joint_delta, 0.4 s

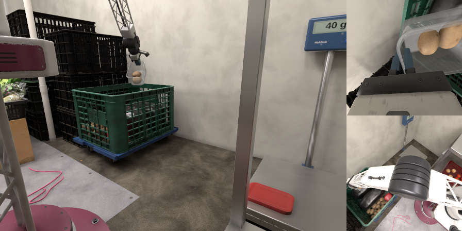R joints -28 47 20 72 8 0 82, 1030 527 644, 57 30 -77, -68 -36 -64, 7. Camera -49 -621 643, 77 58 -27, 60 -80 -1

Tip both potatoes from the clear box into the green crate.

R500449617427404467597493
